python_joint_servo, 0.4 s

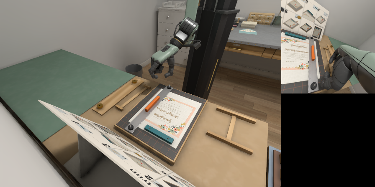R joints -48 -10 130 -30 -86 47, 417 239 95, 12 8 -99, 99 -7 11, 22, tips 22 28 129, 22 85 131, 8 53 89, -13 48 80. Torso joints 666. Base. Camera 749 751 476, -31 -72 -62, -91 41 -4
arm.servo_j([-0.842, -0.179, 2.261, -0.525, -1.509, 0.812])
arm.gripper.move(0.022)
arm.move_thumb(0.022, 0.028, 0.129)
arm.move_index(0.022, 0.085, 0.131)
arm.move_middle(0.008, 0.053, 0.089)
arm.move_ring(-0.013, 0.048, 0.080)
torso.move(0.666)
base.move(0.000, 0.000, 0.000)

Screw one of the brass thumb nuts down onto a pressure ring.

arm.servo_j([-0.601, -0.181, 2.203, -0.497, -1.304, 0.748])
arm.gripper.move(0.023)
arm.move_thumb(0.022, 0.027, 0.129)
arm.move_middle(0.008, 0.053, 0.090)
